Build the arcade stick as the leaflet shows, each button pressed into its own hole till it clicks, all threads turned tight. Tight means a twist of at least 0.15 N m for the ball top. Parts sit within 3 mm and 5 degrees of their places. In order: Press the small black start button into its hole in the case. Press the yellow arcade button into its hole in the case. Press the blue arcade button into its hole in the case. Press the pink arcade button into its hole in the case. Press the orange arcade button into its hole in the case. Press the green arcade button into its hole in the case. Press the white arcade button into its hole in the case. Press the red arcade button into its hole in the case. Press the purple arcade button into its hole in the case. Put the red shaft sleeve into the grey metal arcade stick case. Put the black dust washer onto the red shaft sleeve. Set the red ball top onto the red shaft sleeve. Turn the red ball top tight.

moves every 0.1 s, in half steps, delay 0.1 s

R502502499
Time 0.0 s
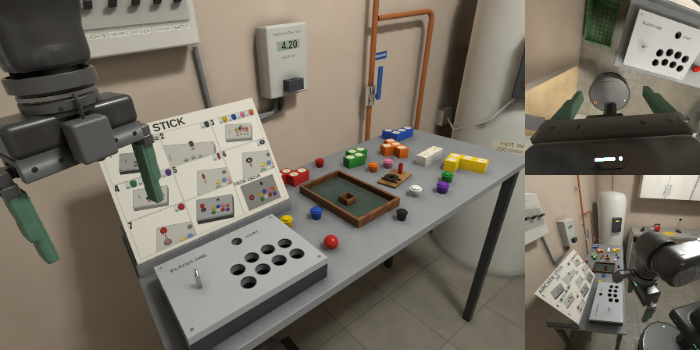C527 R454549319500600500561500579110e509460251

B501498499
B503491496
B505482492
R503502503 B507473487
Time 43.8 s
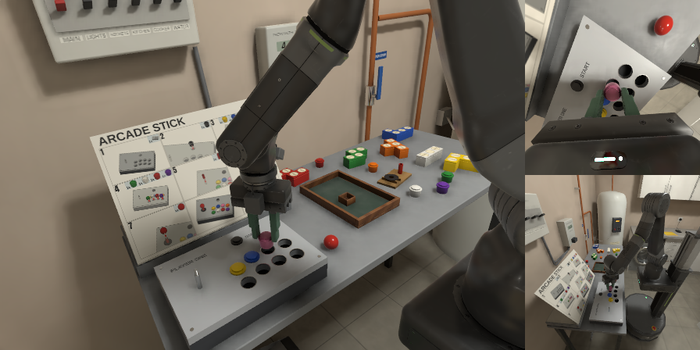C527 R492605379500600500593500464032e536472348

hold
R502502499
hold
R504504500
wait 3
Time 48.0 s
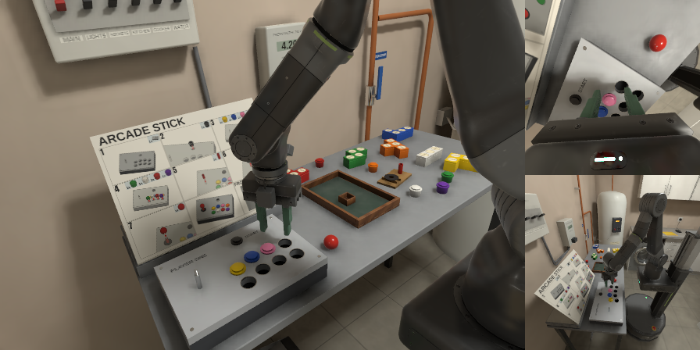C527 R499606387500600500593500464043e538471352

R571502579500502500500
R569504580
R570504582502502499500
R571504579502504499500
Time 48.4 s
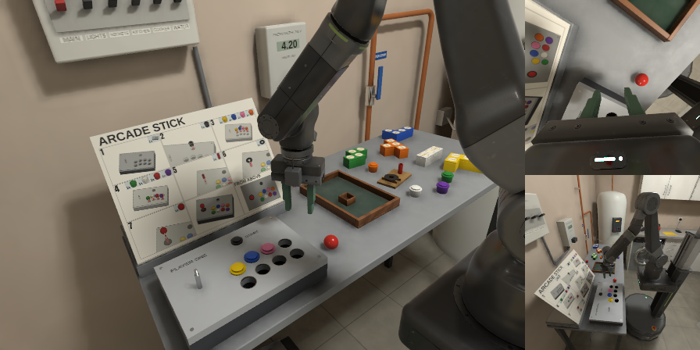C527 R512605402499600499593500462043e545471362

R571504579
R569504580502502499500
R569504580502502499500
R571504579
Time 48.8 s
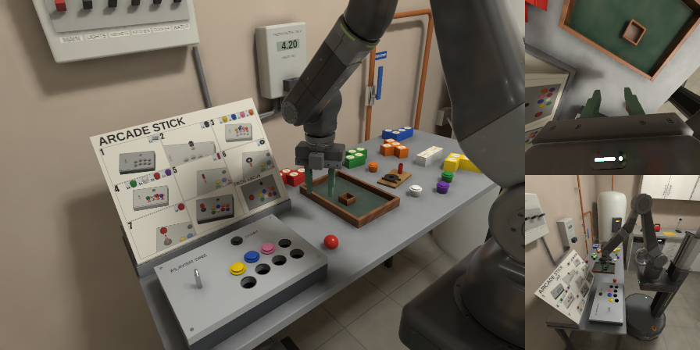C527 R528606420499600499592501460043e551473373

R571504579501502497500
R569504580501504497500
R567504581
R568504578500502500500
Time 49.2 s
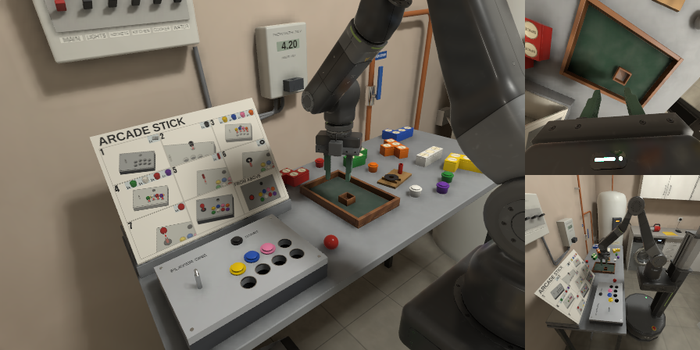C527 R543606438500600500591500459043e557476384

R570504577
R570504577502502499500
R568504578502504499500
R567504579
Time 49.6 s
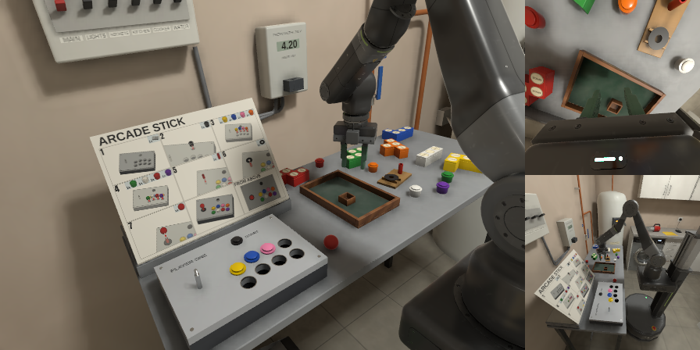C527 R560607457500600499590500457043e565481395

R565506575502502499500
R562506568502502499500
R555510560500502500500
R545514553500502500500
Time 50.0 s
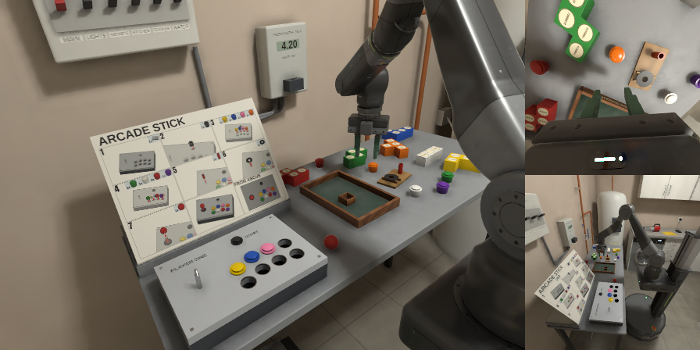C527 R574608474500600500590500455043e572488405

R536520541502502499500
R527524528
R512526514
R504524505
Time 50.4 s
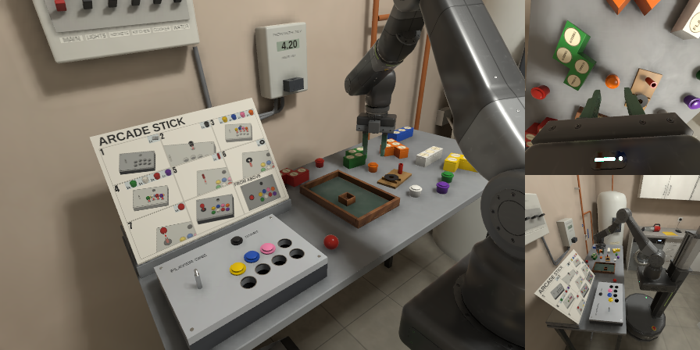C527 R582612484500600500589500454043e576495413

R499514498
hold
hold
hold
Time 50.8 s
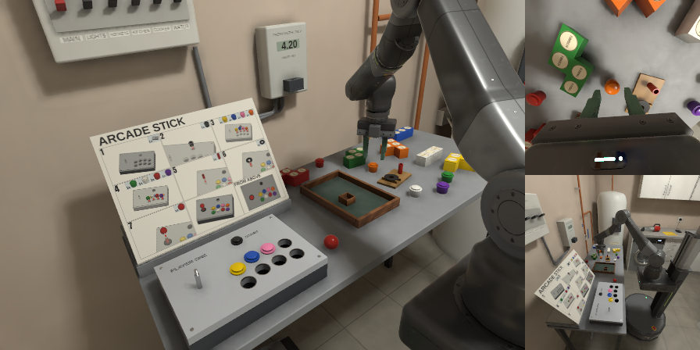C527 R583615485500600500589500454043e576497414

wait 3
R498498496
hold
hold
R499502498
R497512499
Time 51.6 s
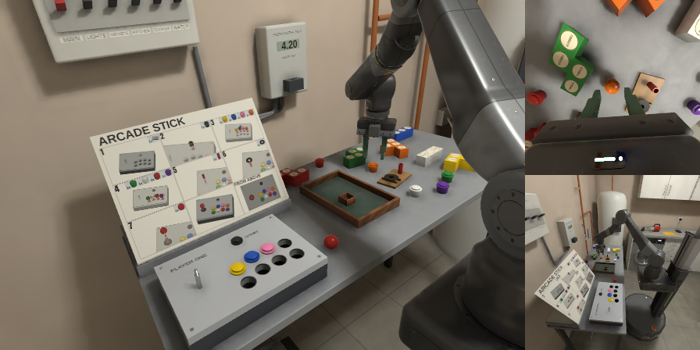C527 R583615485500600500589500454043e576497414

R497524497
R498528496
R501524497
R501518497
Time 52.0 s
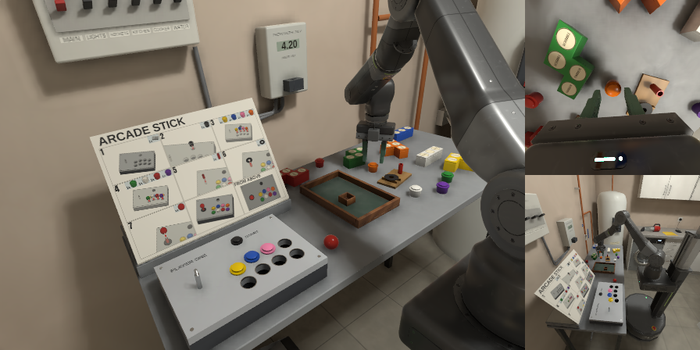C527 R582618485500600500589500454043e575499416

R499512498
R499508498
hold
hold
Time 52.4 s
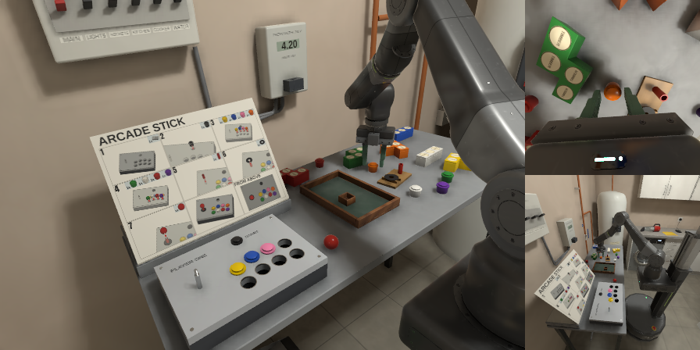C527 R582622485500600500589500454043e575501417

hold
R498500496500500500460
R499500498500500500460
R499500498500500500460
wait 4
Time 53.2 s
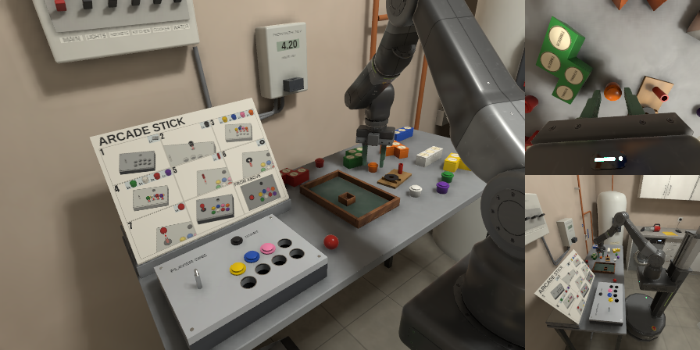C527 R582622485500600500589500454043e575501417

R499500498500500500460
hold
hold
R501490497
R501468497
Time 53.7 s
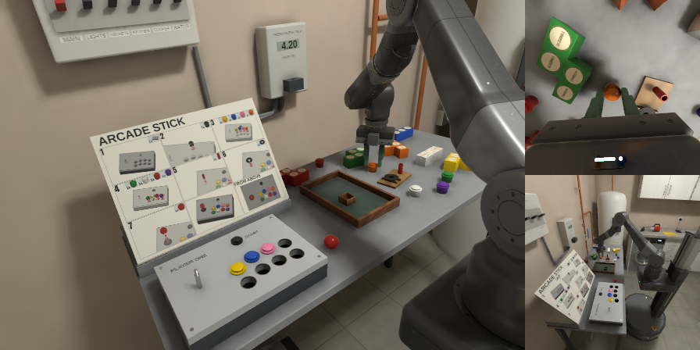C527 R582622485500600500589500454032e575501417

R494446491
R485430480
R472430462
R454444441
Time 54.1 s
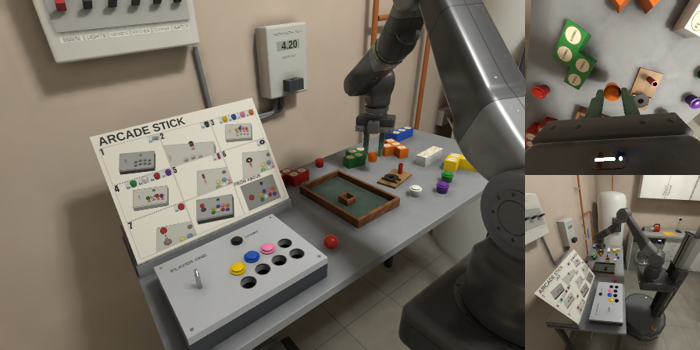C527 R580610482500600500589500454032e575494412

R442462426
R437480420
R436492416
R436498416
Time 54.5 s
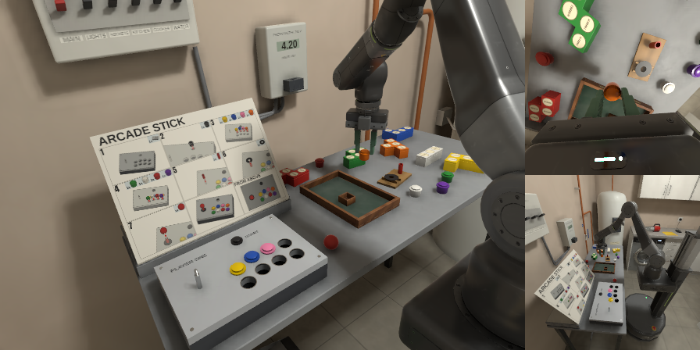C527 R568602466500600500589500454032e570483399

R436498416
R434498417
R434498417
R436498416
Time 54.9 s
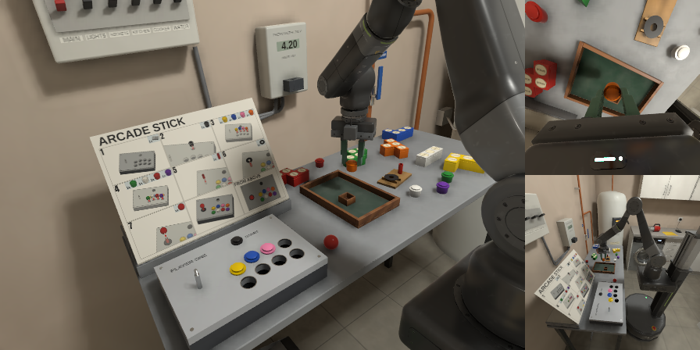C527 R554602448500600500589500454032e564476388

R436498418
R436498418
R436500418
R436500416
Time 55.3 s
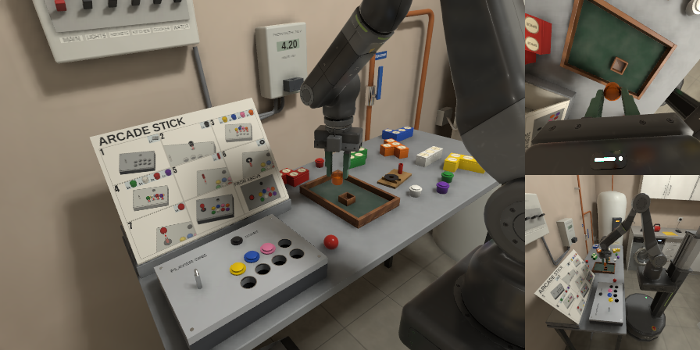C527 R541601433500600500589500454032e558472376

R436498418
R436498418
R436498418
R436500416
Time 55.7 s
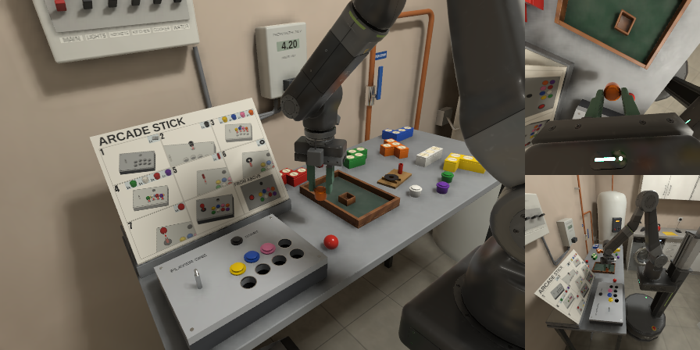C527 R525601412500600500589500454032e553469365

R437500420
R441500423
R445502429
R451504438
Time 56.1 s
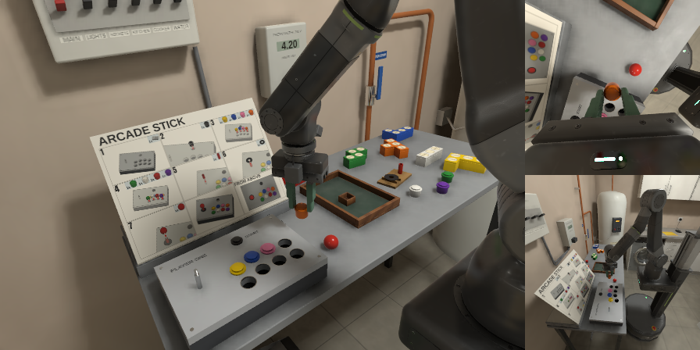C527 R512600395500600500589500454032e548468356

R457506448
R466510458
R476514469
R486518482
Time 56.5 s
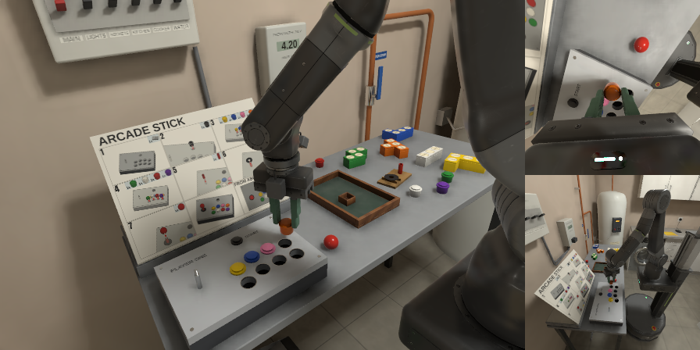C527 R504602385500600500589500454032e544468350

R495518493
hold
R502502499
hold
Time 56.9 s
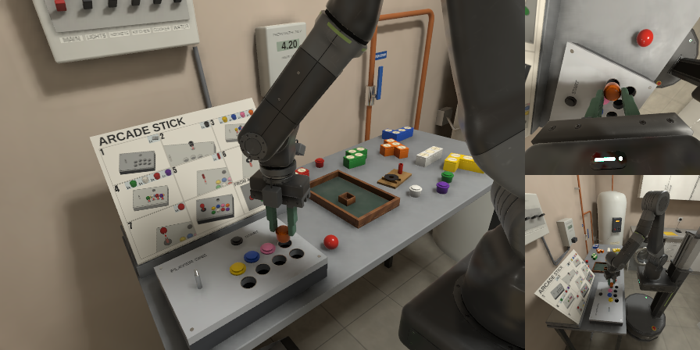C527 R502605383500600500589500454032e541470350

hold
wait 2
R503502503
hold
hold
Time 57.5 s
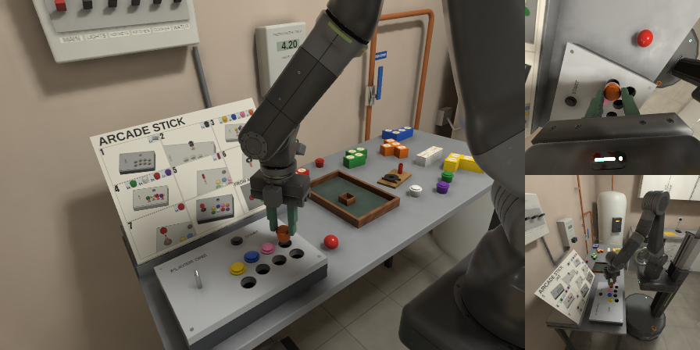C527 R502605383500600500589500454032e541470350

hold
R504510498
R504520498
R502522499
R502522499
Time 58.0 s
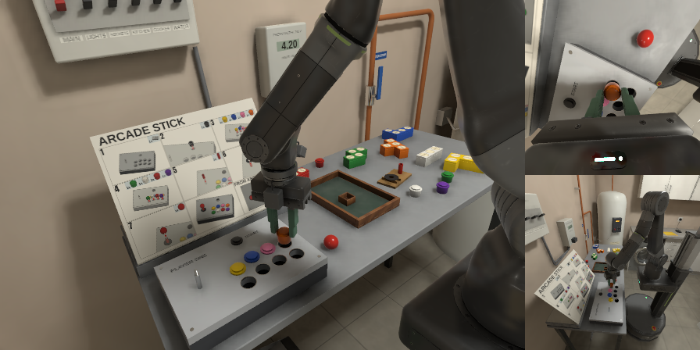C527 R502607383500600500589500454032e540470350

R502522499
R502524499
R502522499
R502520499
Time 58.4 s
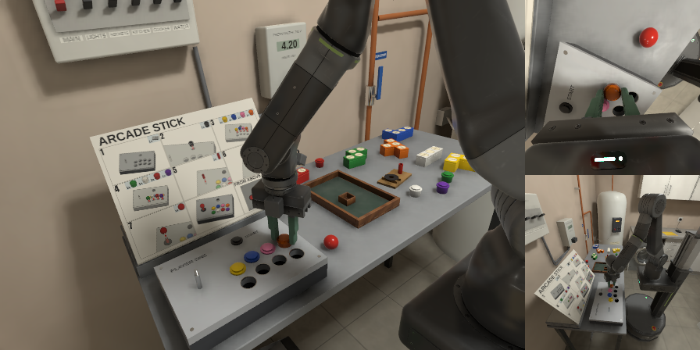C527 R502611383500600500589500454032e536473352

R502514499
R502514499
R502506499
R502496499
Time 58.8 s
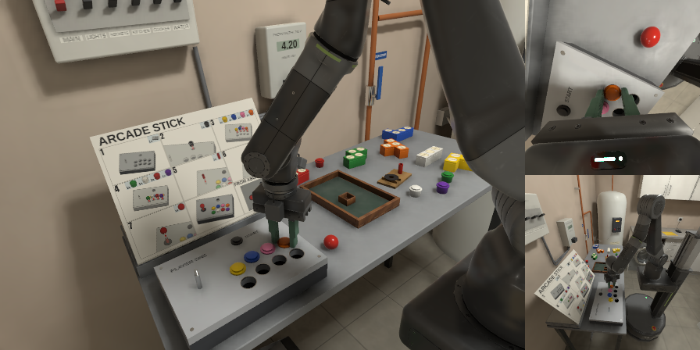C527 R502613383500600500589500454032e534474353

R502494499
hold
hold
R502500499
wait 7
R502502499500500500511
hold
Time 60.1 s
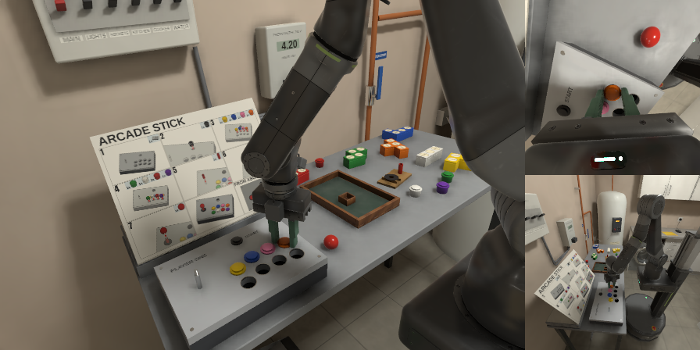C527 R502613383500600500589500454032e534474352

hold
hold
R504496500
R510476504
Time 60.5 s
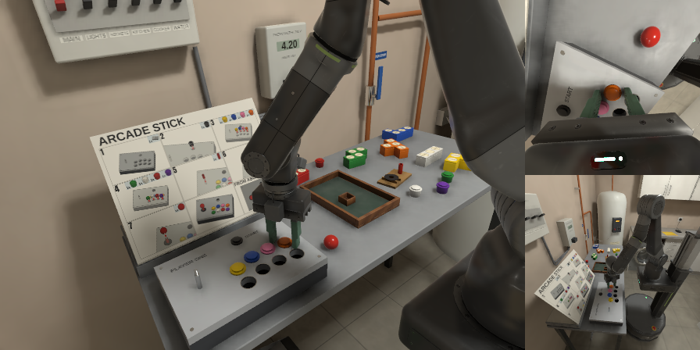C527 R502613383500600500589500454043e534474352

R522462511
R547466524
R570478539500498500500
R584490548500494500500
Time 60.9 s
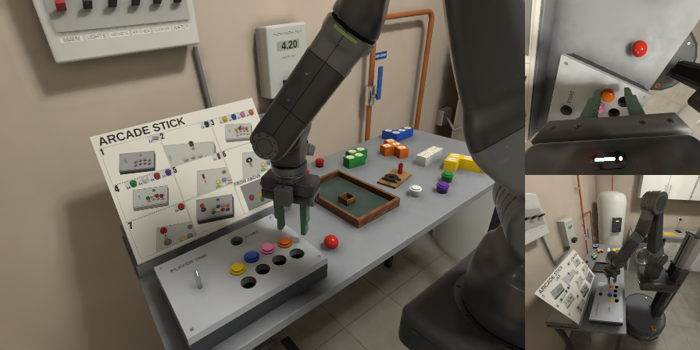C527 R509606387500600500589500455043e542470352

R590498552500492500500
R590502552502492499500
R590504552502492499500
R593504553501490497500
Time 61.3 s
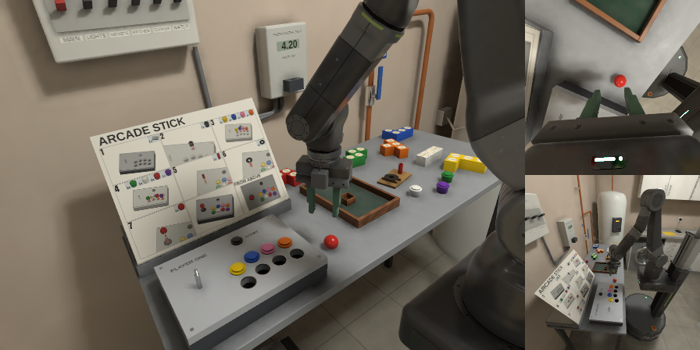C527 R526605397499600500591501459043e551467358

R593504553501490497500
R593506553500492500500
R590506552500492500500
R591504554501490497500
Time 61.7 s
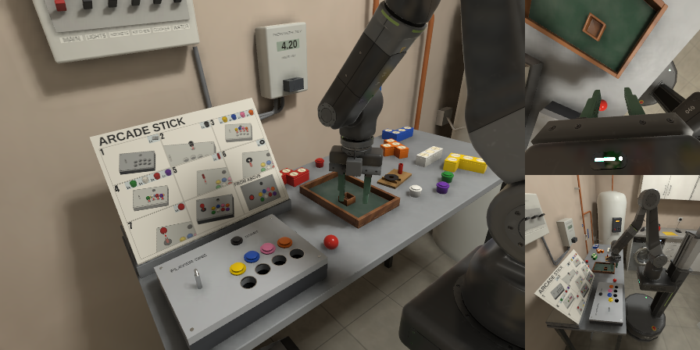C527 R548606410499600499594501466043e560467366

R593504553501490497500
R593504553502492499500
R590506552502492499500
R590504552501490497500
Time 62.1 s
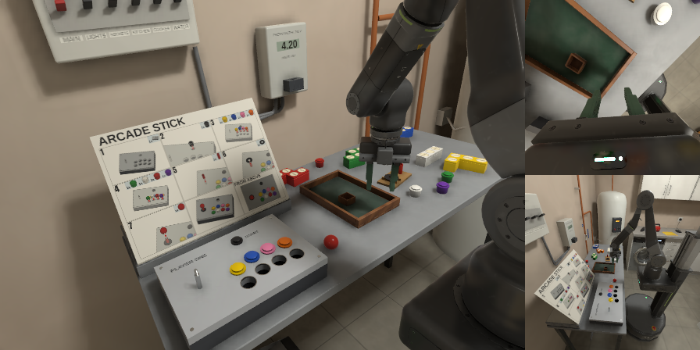C527 R568606421499600500596501472043e568468374

R591504554501490497500
R591504554502490499500
R591504554502490499500
R591506554499492498500
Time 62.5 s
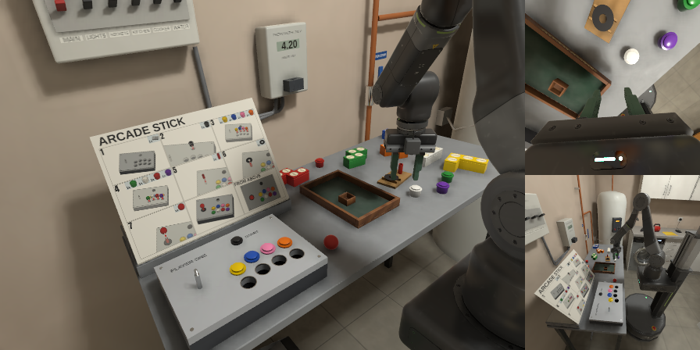C527 R585607432499600500598501478043e578471382

R591506554499492498500
R590504552501490497500
R589504550502490499500
R585506550502492499500
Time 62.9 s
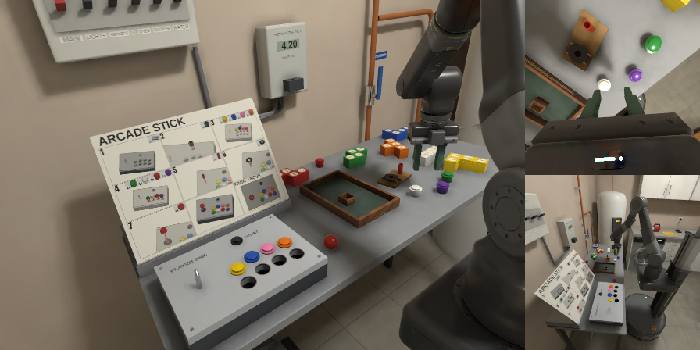C527 R607607445499600500599500486043e588475391

R582508547501492497500
R570510540501492497500
R561514533500492500500
R547520526500494500500
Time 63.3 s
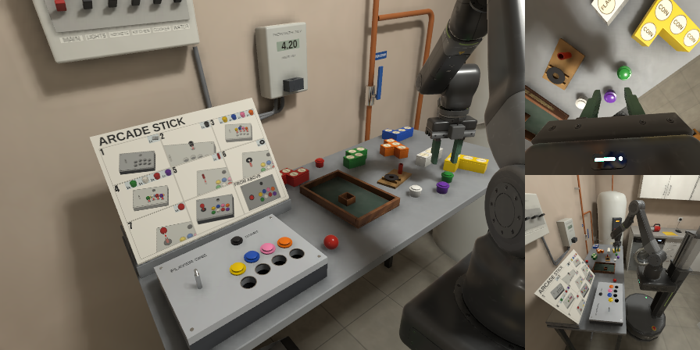C527 R624609455500600500600500492043e598481398

R534524519
R516526508
R507524501
R501514497
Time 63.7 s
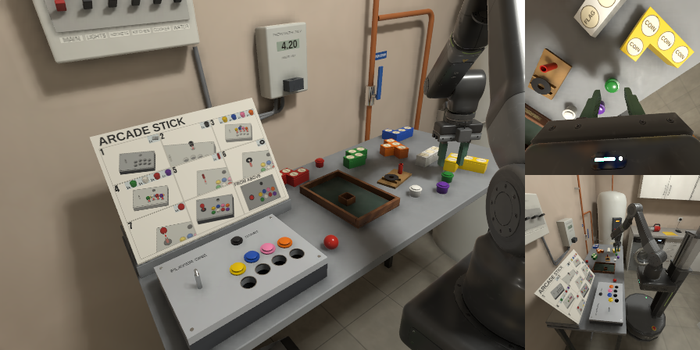C527 R630614458499600499600500494043e602487404

hold
hold
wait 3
R497500497
hold
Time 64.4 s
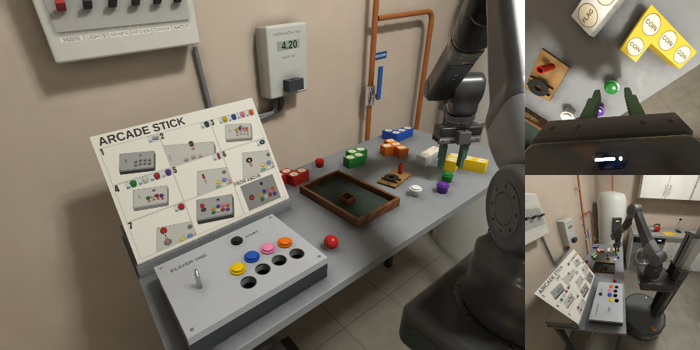C527 R631615458500600500600500494043e603488404

R498500496
hold
hold
R499502498
R499514498
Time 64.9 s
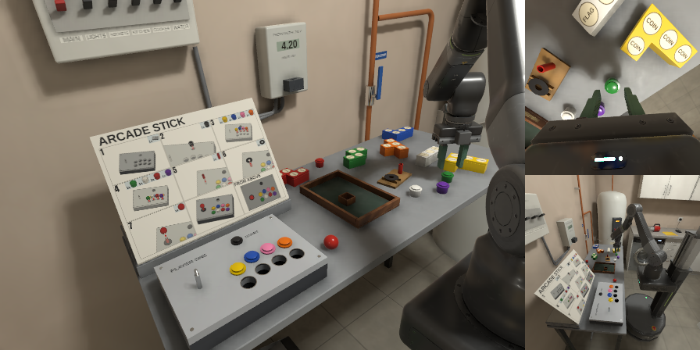C527 R630615458500600500600500494043e602487404

R499524498
R499526498
R499524498
R499518498
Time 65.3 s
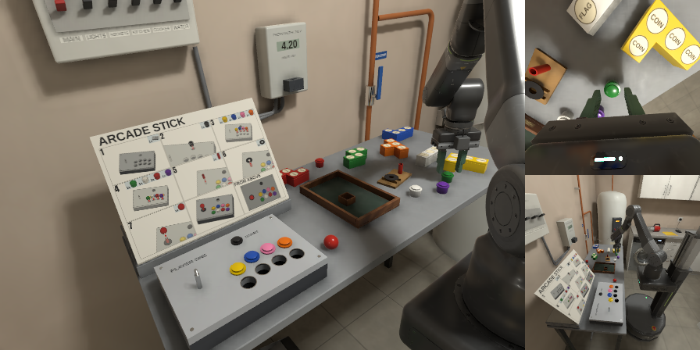C527 R630619458500600500600500494043e603490406

R499512498
R499508498
hold
hold
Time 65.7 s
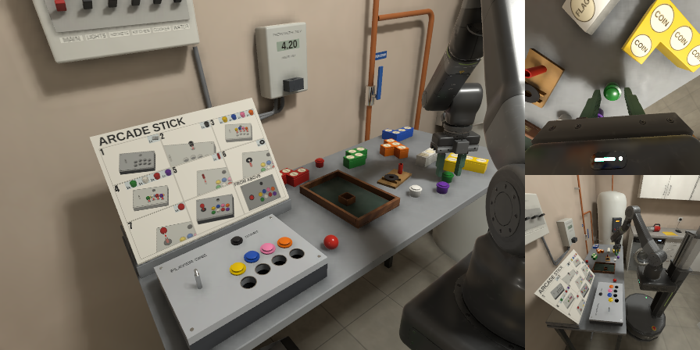C527 R630622458500600500600500494043e603491408

hold
R499500498500500500460
R499500498500500500460
R499502498500500500460
R498502496502500499468
hold
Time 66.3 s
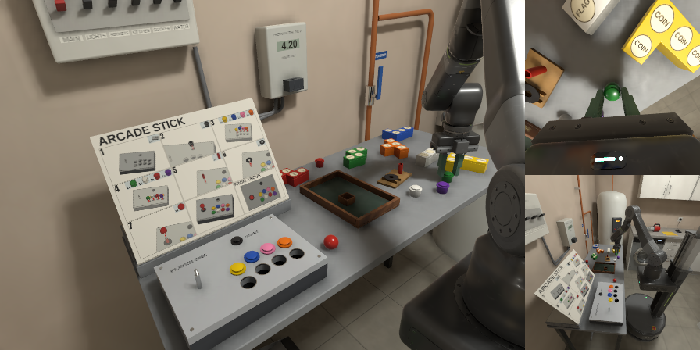C527 R630622458500600500600500494032e603491408

hold
R499490498
R499468498
R493446494
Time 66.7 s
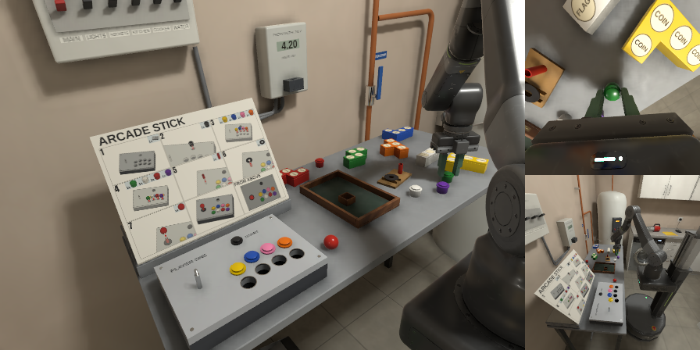C527 R630621458500600500600500494032e603491407

R481430486
R460430471
R438444454
R422464445
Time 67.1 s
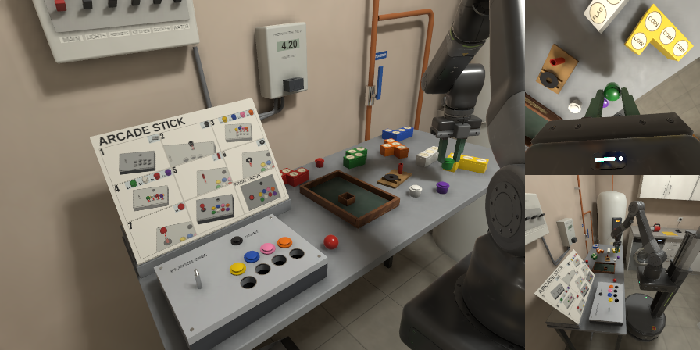C527 R626608455500600501600500494032e599481398

R415482440
R412494438
R412498438
R412500438
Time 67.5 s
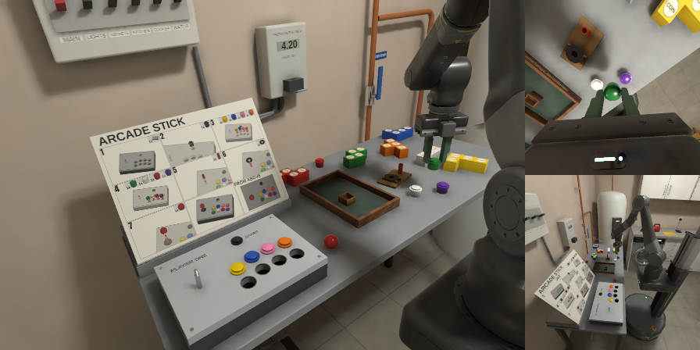C527 R608603443500600501600500494032e589473387

R412500438
R412500438
R412498438
R412500438
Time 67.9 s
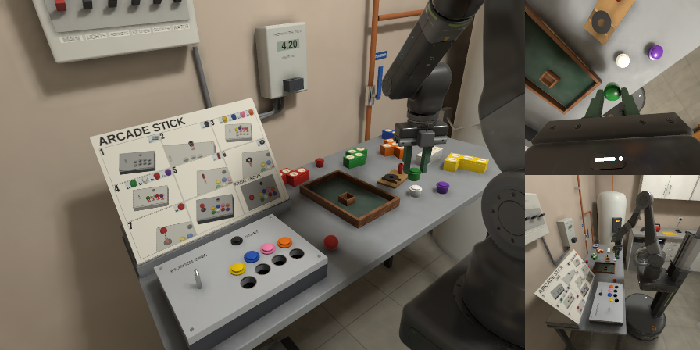C527 R591602431501600501600500494032e580468378

R412500438
R412500438
R412500438
R412500438
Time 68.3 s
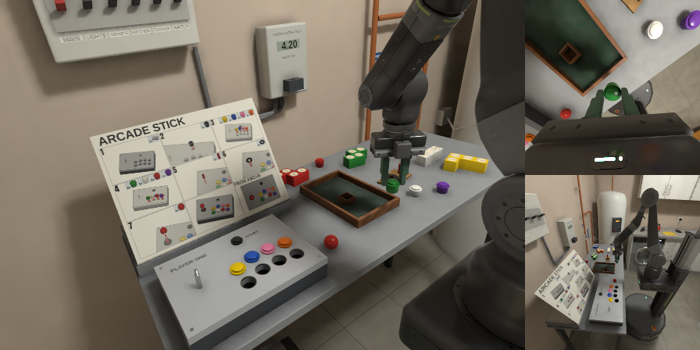C527 R570602416501600501600499494032e572465368

R412500438
R411500441
R413500440
R412500438
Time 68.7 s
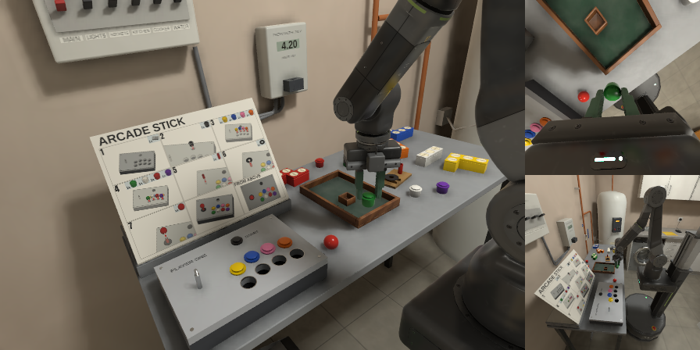C527 R553602405501600501600499494032e565463359

R411500439
R411500441
R411500441
R411500439
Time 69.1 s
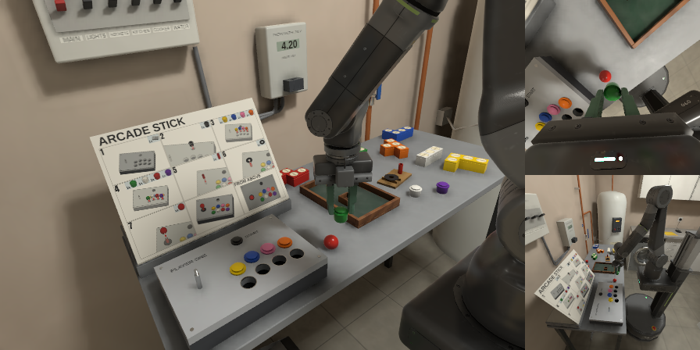C527 R534601391501600501600499494032e558463351

R411500439
R411500441
R411500441
R414500442
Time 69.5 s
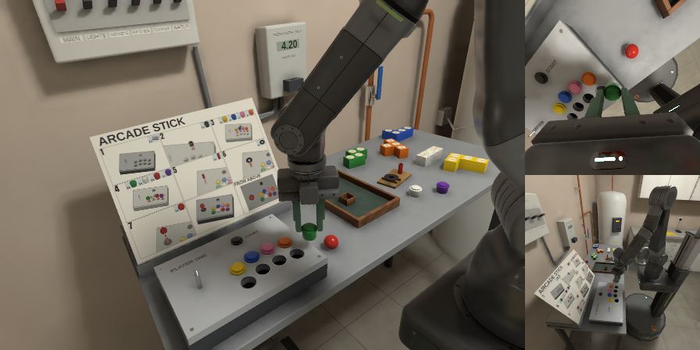C527 R513601377501600501600500494032e550465345

R417502443
R423502449
R432504454
R442508463
